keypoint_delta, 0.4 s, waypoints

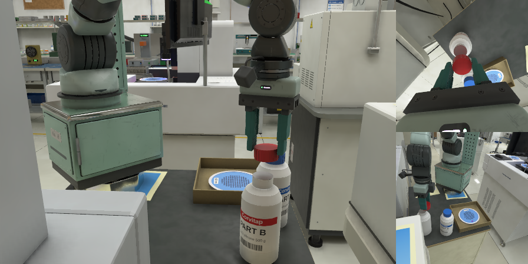R 123 191 567, 0 100 0, -89 0 45, 44. Camera 410, 0 28 96, 100 1 0

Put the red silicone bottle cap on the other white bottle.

R497508493491499505509499497
